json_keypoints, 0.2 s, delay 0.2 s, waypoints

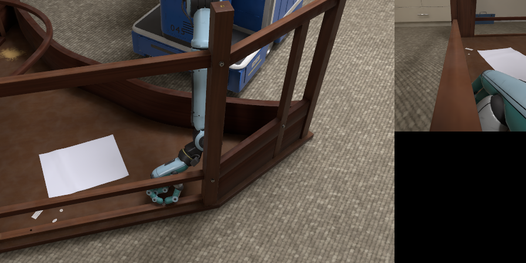R 972 312 41, 50 25 -83, 44 -90 -1, 0, tips 20 43 128, 22 65 131, 8 53 74, -12 51 67, -26 50 60. Camera 1666 824 1287, -60 -34 -72, -51 86 2
{"arm": {"points": [911.9, 282.4, 141.0, 967.5, 321.2, 41.5, 976.3, 303.2, 41.4], "thumb": [19.7, 42.8, 128.5], "index": [22.0, 65.0, 130.7], "middle": [8.1, 53.3, 74.4], "ring": [-12.1, 50.8, 66.6], "little": [-26.1, 49.6, 60.3]}}

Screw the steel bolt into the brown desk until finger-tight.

{"arm": {"points": [924.8, 265.8, 140.9, 965.6, 320.4, 41.3, 982.0, 302.6, 41.2], "thumb": [19.7, 38.4, 128.4], "index": [21.0, 70.0, 130.4], "middle": [8.1, 52.3, 75.9], "ring": [-12.3, 51.1, 66.2], "little": [-25.2, 48.7, 60.8]}}
